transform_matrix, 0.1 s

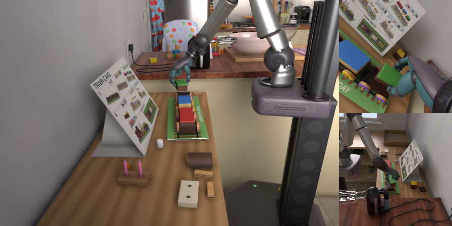R 498 -83 109, 3 1 -100, 92 39 3, 47, tips 15 11 124, 24 73 125, 7 73 125, -10 42 61, -21 40 55. Base. Camera 203 1124 494, 26 -88 -40, -96 -27 -4
matrix: -0.395 0.918 0.033 0.498 0.919 0.395 0.011 -0.083 -0.003 0.034 -0.999 0.109; gripper: 0.047; thumb: 0.015 0.011 0.124; index: 0.024 0.073 0.125; middle: 0.007 0.073 0.125; ring: -0.010 0.042 0.061; little: -0.021 0.040 0.055
base: 0.000 0.000 0.000

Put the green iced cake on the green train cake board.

matrix: -0.271 0.962 0.002 0.479 0.962 0.271 -0.001 -0.075 -0.002 0.002 -1.000 0.087; gripper: 0.032; thumb: 0.015 0.015 0.124; index: 0.023 0.070 0.125; middle: 0.007 0.072 0.125; ring: -0.010 0.041 0.061; little: -0.021 0.039 0.056
